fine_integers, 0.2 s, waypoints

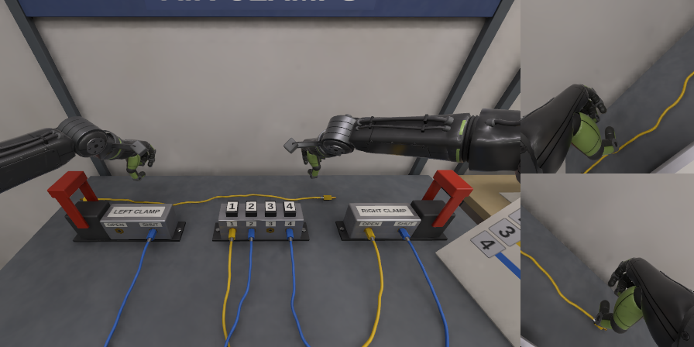R 655 -144 132, 13 -4 -99, 98 16 12, 15, tips 17 26 106, 17 68 108, 6 43 75, -10 40 67, -22 39 59. L 642 333 133, 13 4 -99, -98 16 -12, 15, tips 17 -26 106, 17 -68 108, 6 -43 74, -10 -40 66, -21 -39 60. Base. Head 0 37. Camera 110 1 533, 79 0 -61, 0 -100 0
65486,-14387,13183,19596,22897,829,1524,1719,2572,10607,1705,6846,10762,608,4344,7480,-993,4030,6650,-2155,3926,5938,64180,33314,13284,-19575,22967,-784,1452,1714,-2611,10634,1713,-6781,10764,615,-4346,7377,-982,-3987,6601,-2120,-3930,5954,0,0,0,-11,6506

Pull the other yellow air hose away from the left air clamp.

65652,-15481,11453,20874,22518,869,1495,1722,2564,10609,1703,6795,10763,610,4389,7410,-972,4040,6624,-2122,3915,5875,64278,33558,11628,-20925,22560,-801,1450,1695,-2675,10594,1691,-6790,10766,652,-4360,7391,-984,-3994,6589,-2060,-3936,5974,-29,4,1,-146,6558
